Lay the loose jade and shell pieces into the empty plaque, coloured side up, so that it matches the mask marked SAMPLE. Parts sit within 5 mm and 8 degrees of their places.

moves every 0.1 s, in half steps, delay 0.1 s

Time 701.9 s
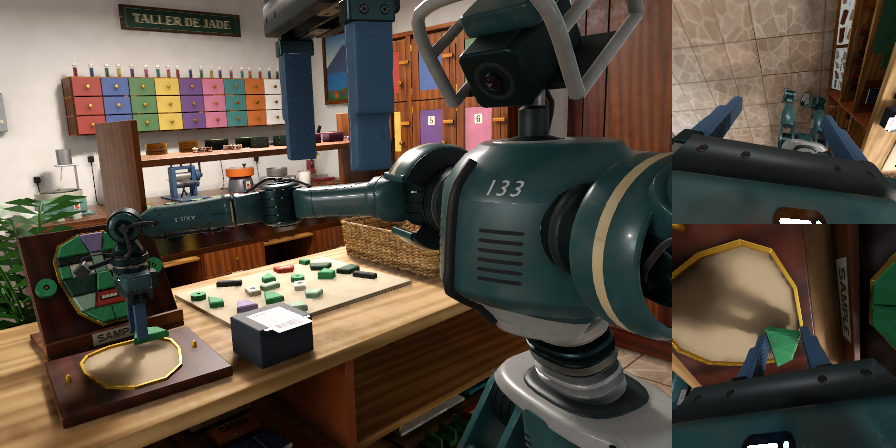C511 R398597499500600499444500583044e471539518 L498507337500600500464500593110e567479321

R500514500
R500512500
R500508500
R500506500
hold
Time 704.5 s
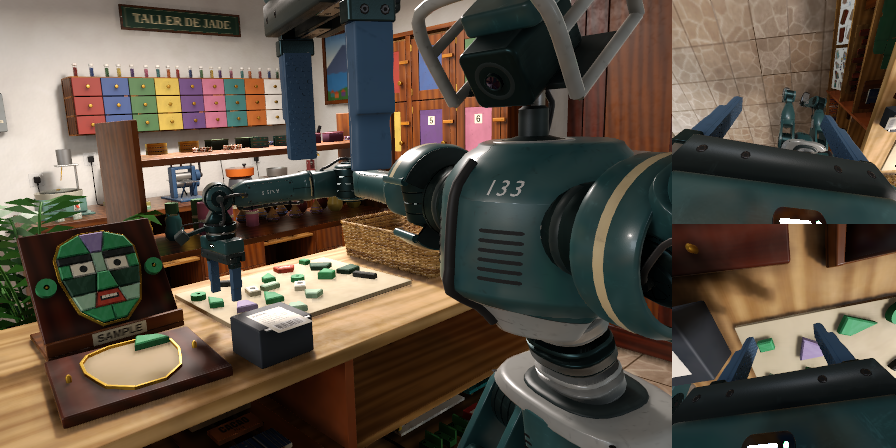C511 R435591532499600500433500575079e511533553 L498507337500600500464500593110e567479321

R581498574500492500500
R581498572498492499500
R581500572500492497500
R581500572500492500500e581490503
R580498573500492500500e579498499
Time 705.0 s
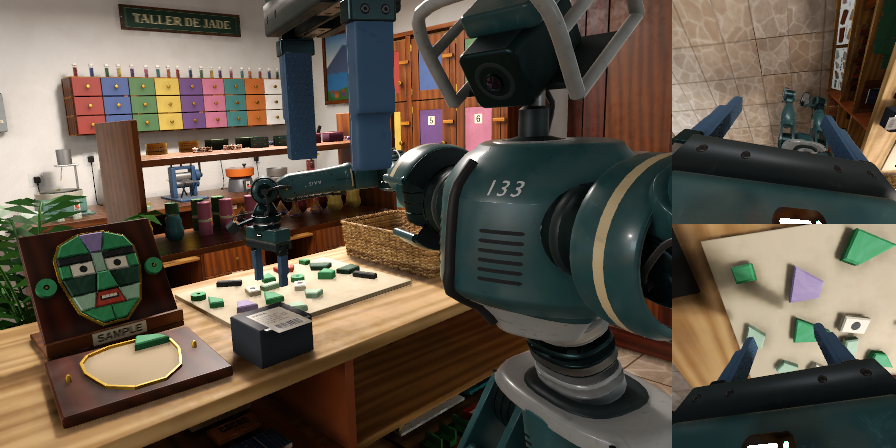C511 R460591555500600499427500569079e535529559 L498507337500600500464500593110e567479321

R581500572500492500500e572498496
R581500572501492498500e567494492
R580500573501492498500e562496489
R580498573500494500500e554500489
R581498572500494500500
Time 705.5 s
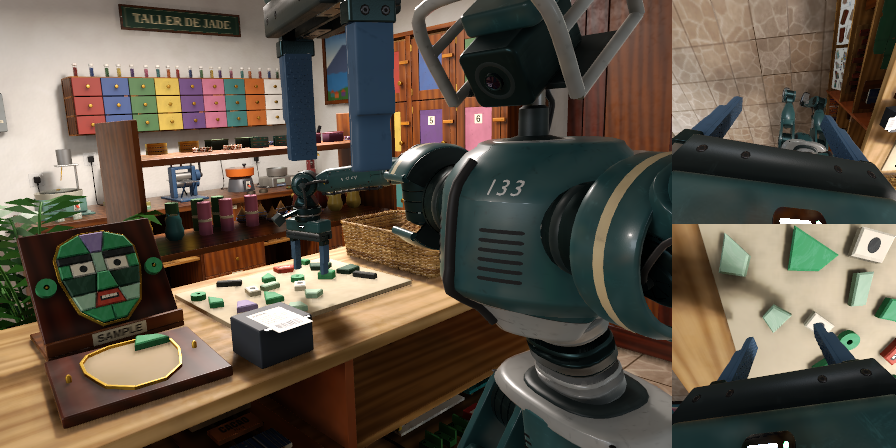C511 R482591575499600500422500562079e555528557 L498507337500600500464500593110e567479321

R581500572500492500500
R581504572501492498500
R579508570501492498500e529508491
R570516563498492499500e518516494
R558526552500492500500e510512498
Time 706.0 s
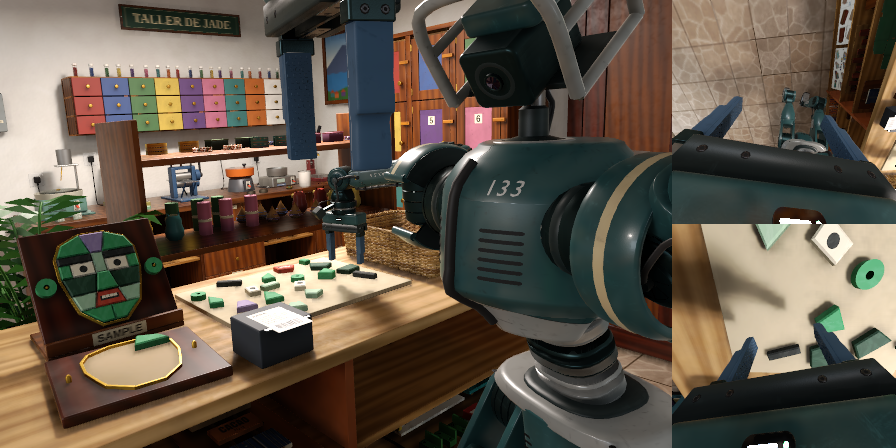C511 R504592595499600499418500557079e567528554 L498507337500600500464500593110e567479321

R541532538501494498500e508514497
R529532525501496498500
R514522512
hold
R500500500
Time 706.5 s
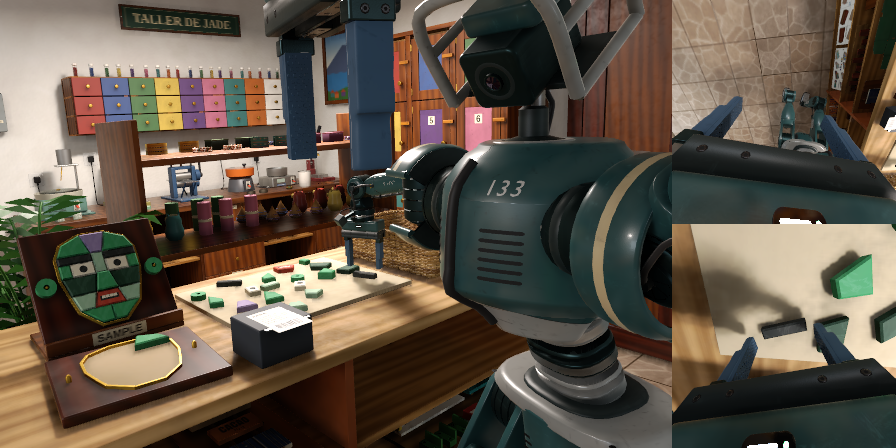C511 R515599604500600499415500553079e569532553 L498507337500600500464500593110e567479321

hold
R499502502
R499512502
R500522500
R500522500
R500514500
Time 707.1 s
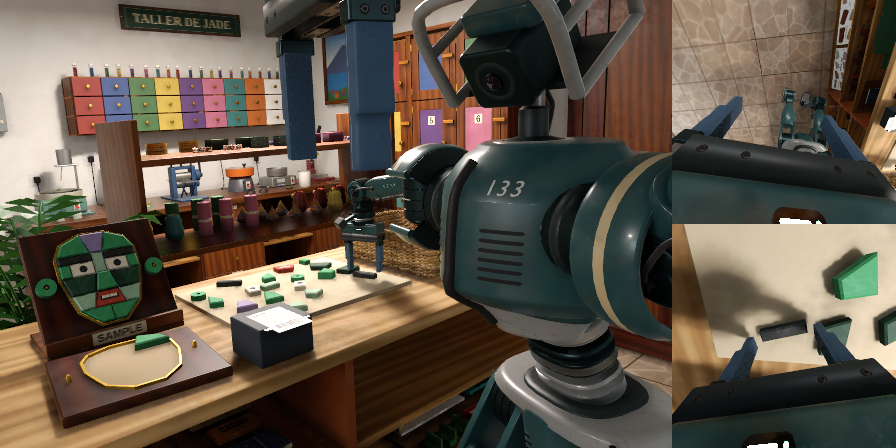C511 R515602604500600499415500553079e568533553 L498507337500600500464500593110e567479321

R500508500
R500502500
hold
R500500500500498500460
R500500500500500500460
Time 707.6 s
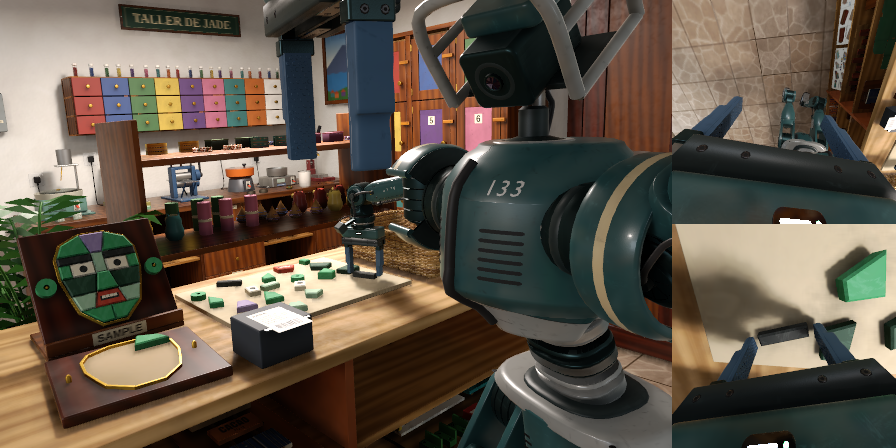C511 R514604604500600499415500553079e568534553 L498507337500600500464500593110e567479321

R500500500500500500460
R500500500500500500460
R500500500500500500490
R500500500500500500490
R500500500500500500490
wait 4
R500486500
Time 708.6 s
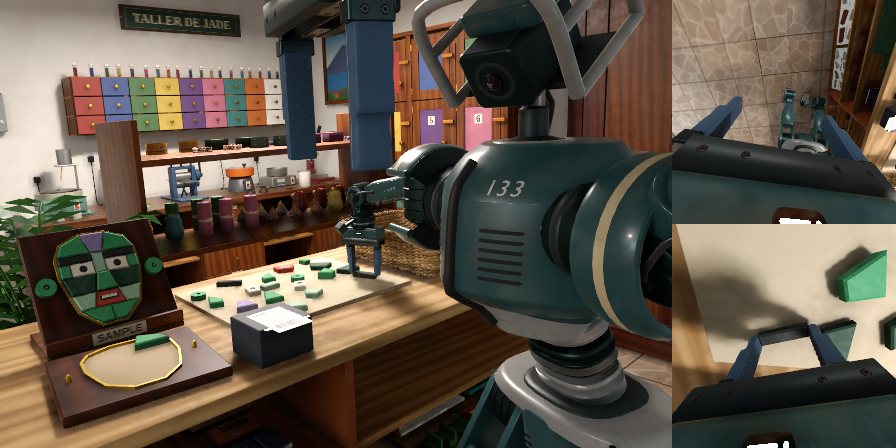C511 R514604604500600499415500552066e568534553 L498507337500600500464500593110e567479321

R498468499
R491456489500506500500
R478454479500514500500
R463460463500524500500e501488498
R448470447499532502500
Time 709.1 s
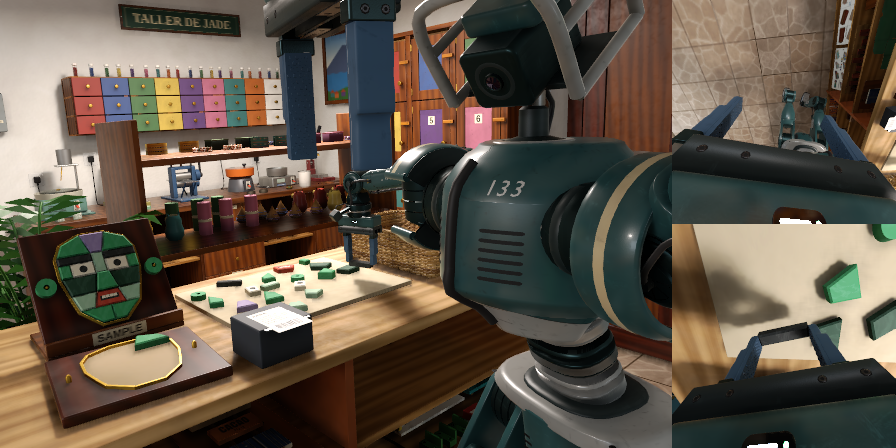C511 R511594601500600499419500559066e568529553 L498507337500600500464500593110e567479321

R434482436499536502500
R426492429500538500500
R425496425500538500500e471494509
R426500424500538500500e464500511
R425500425499538502500e454502514
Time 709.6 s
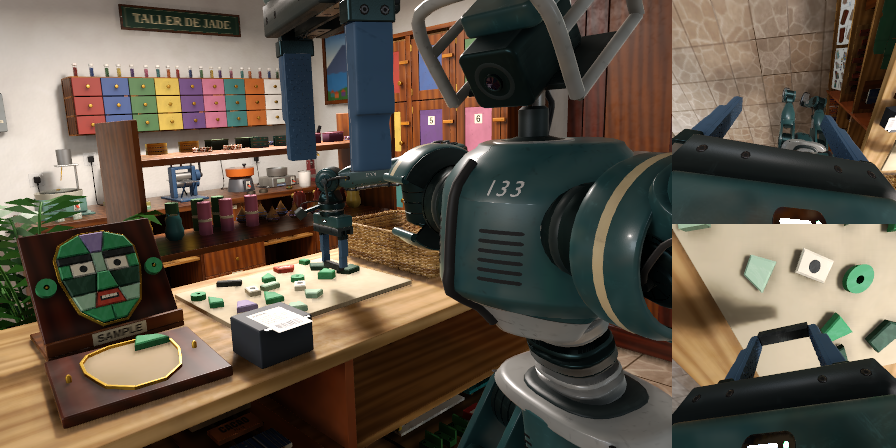C511 R493591582500600500444500583066e564527555 L498507337500600500464500593110e567479321

R425500425499536502500e453502512
R425502425500538500500e446500511
R425502425500538500500e438504511
R425500425500538500500e430506508
R425500425499538502500e430510506
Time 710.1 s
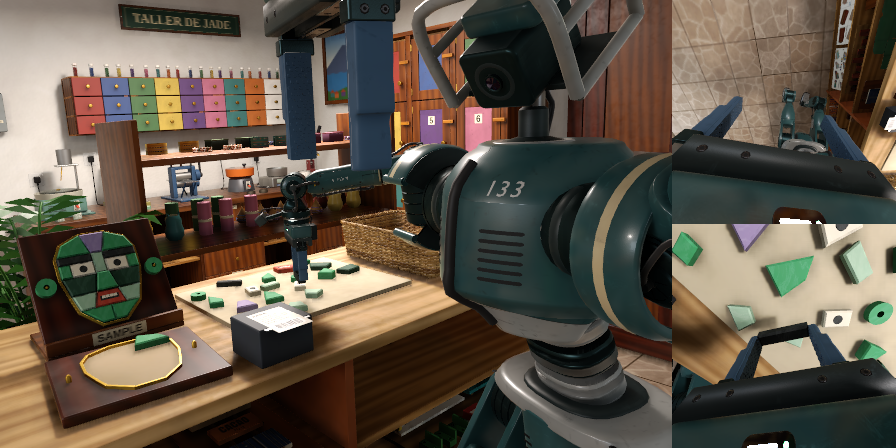C511 R472591561500600500477500597066e549527558 L498507337500600500464500593110e567479321

R426500424499536502500
R426500424502536501500
R426502426500538500500
R425500425500538500500
R426500424500538500500
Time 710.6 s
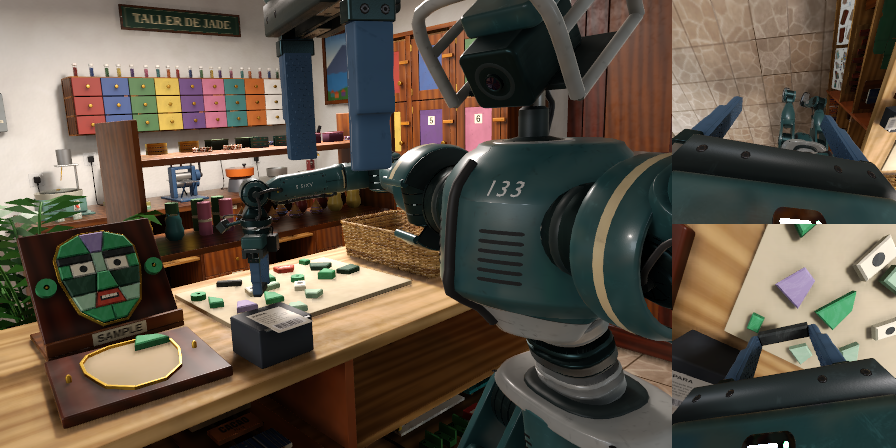C511 R451591540500600500512500599066e527530558 L498507337500600500464500593110e567479321

R426500424499538502500
R425500425499538502500
R425500425502536501500
R426502424502536501500
R426502424500538500500e418510448
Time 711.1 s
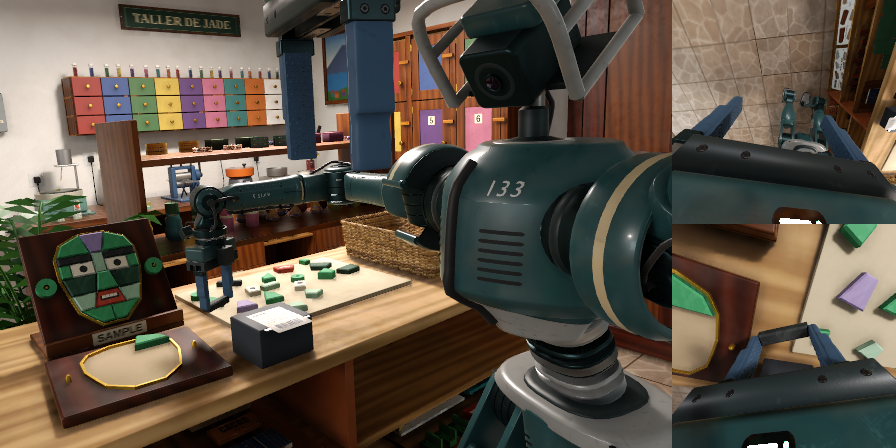C511 R433591521500600500543500590066e503535549 L498507337500600500464500593110e567479321

R427502425500538500500
R426504426500536503500
R435512434499536502500
R446518446499536502500
R460522461502530501500
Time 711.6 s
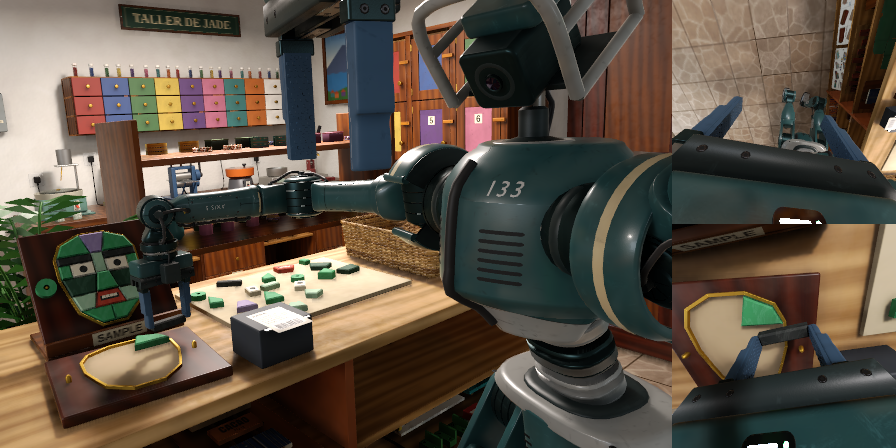C511 R411592499500600500575500567066e481538532 L498507337500600500464500593110e567479321

R475522474502520501500
R488514487500510500500
hold
hold
hold
R500504500
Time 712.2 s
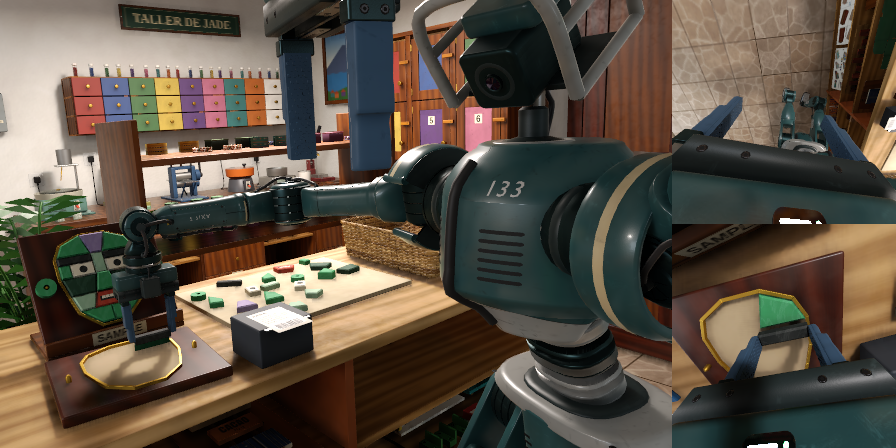C511 R407596494500600500583500556066e476540525 L498507337500600500464500593110e567479321

R499510502499500502500
R499514502
R502512501
R501512498
R500512500
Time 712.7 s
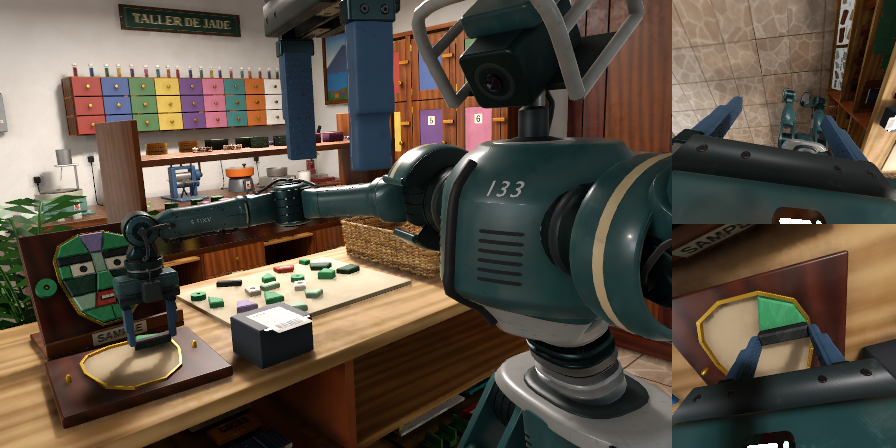C511 R407599495500600499583501556066e476541525 L498507337500600500464500593110e567479321

R500510500
R500506500
R500504500
hold
hold
R500502500500500500510
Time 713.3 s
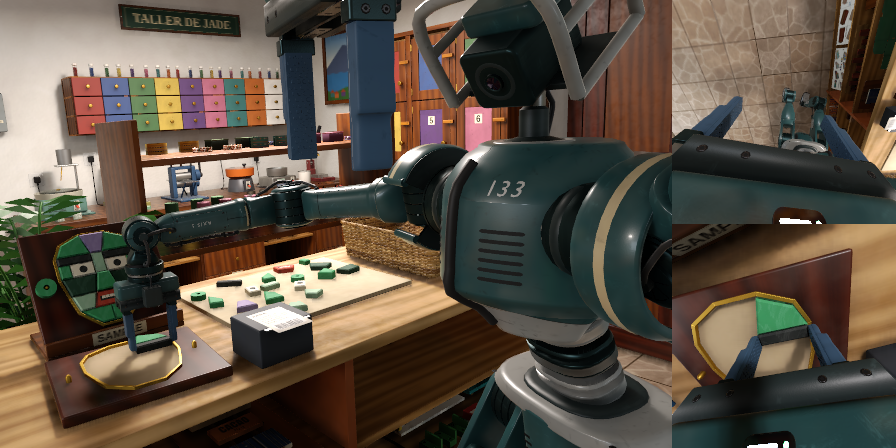C511 R407601495500600500583501556066e476541525 L499507337500600500464500593110e567479321

R500502500500500500506
R500502500
hold
R500498500
R500488500
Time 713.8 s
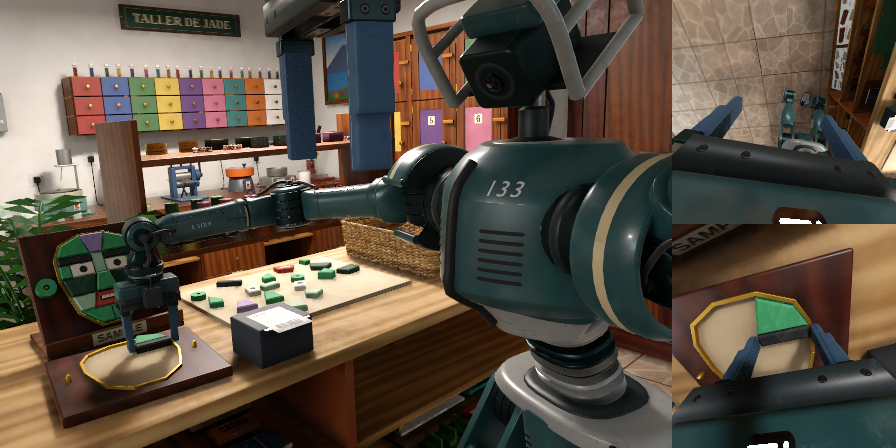C511 R407601495500600500583501556072e476542525 L498507337500600500464500593110e567479321

R502476501
R511466509500494500500
R524464518500484500473
R541468532500474500500
R557476544500466500500
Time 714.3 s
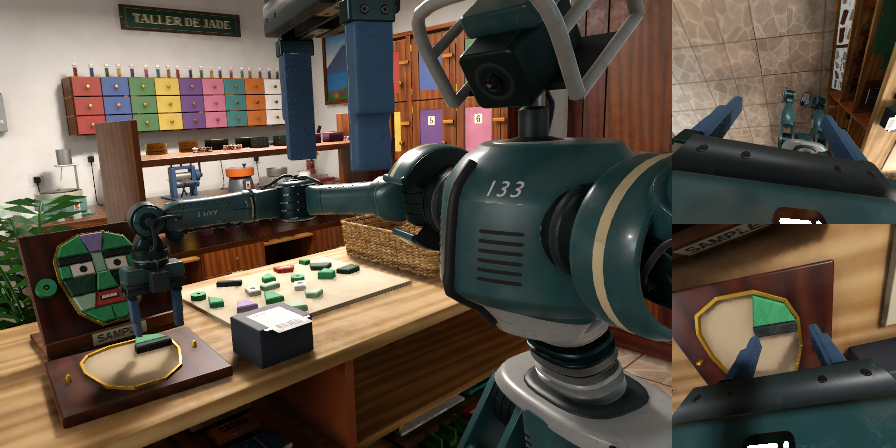C511 R410594497499600500577501563063e478539528 L498507337500600500464500593110e567479321

R573484557500462500500
R583492563500462497500
R586496566500462497500
R585500564500462500500
R586500566500462500500
